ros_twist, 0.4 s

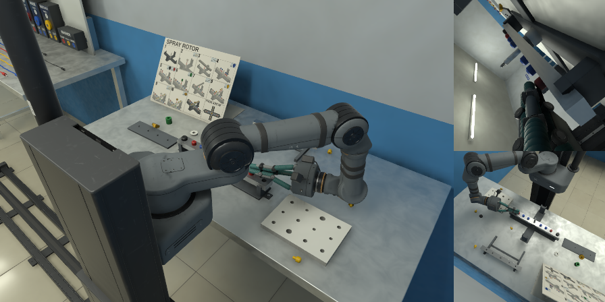R 401 -21 85, -25 96 -9, 6 -8 -100, 3. Base. Camera -275 -479 777, 61 51 -61, 64 -77 -1

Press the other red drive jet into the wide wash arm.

twist: {linear: {x: 0.000, y: -0.002, z: -0.016}, angular: {x: 0.00, y: 0.00, z: 0.00}}
gripper: {position: 0.007}
cmd_vel: {linear: {x: 0.000, y: -0.001}, angular: {z: 0.000}}
